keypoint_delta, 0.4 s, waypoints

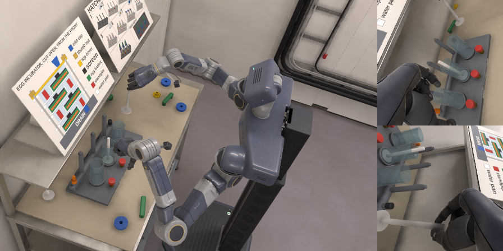R -50 1227 1261, -62 75 22, -50 -16 -85, 0, tips 15 35 124, 16 57 125, 7 44 67, -9 39 60, -20 38 55. L -30 1230 873, -17 98 -5, 43 3 -90, 42, tips 15 -7 124, 15 -86 125, 6 -43 74, -9 -40 66, -21 -39 59. Base. Camera 2344, 13 75 65, 99 -17 0

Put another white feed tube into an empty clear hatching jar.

R486441438488502448495498446t502513496i502488496m500500500r500500500l501501501 L500500500501500495498500503t500500500i500501500m500500500r500500500l500500500 B500500500
